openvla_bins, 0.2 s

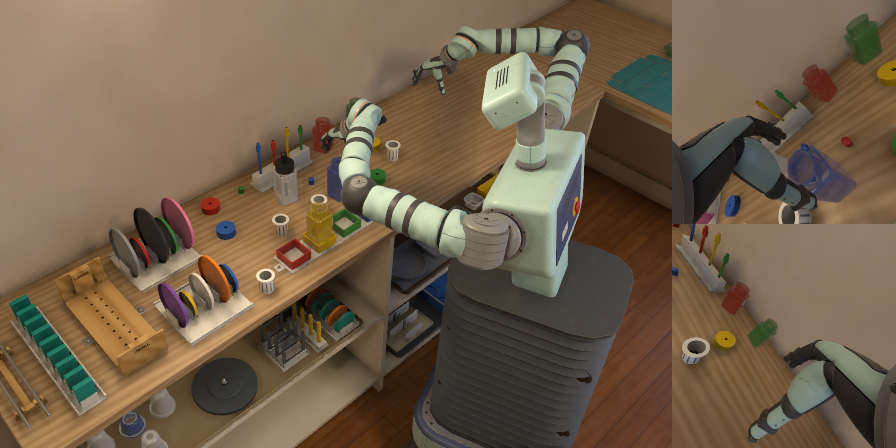R 283 -418 2158, 0 74 68, -82 -39 42, 81, tips 13 -10 103, 18 89 104, 3 90 105. L 8 -197 1996, 0 74 67, 77 43 -47, 77, tips 13 5 104, 20 -84 105, 6 -84 105. Base. Camera 1361, 0 -73 -68

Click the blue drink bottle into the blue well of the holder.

128 128 128 128 128 128 255 128 128 128 128 128 128 128 128 128 128 135 133 128 128 128 242 128 128 128 128 128 128 128 128 128 128 128 128
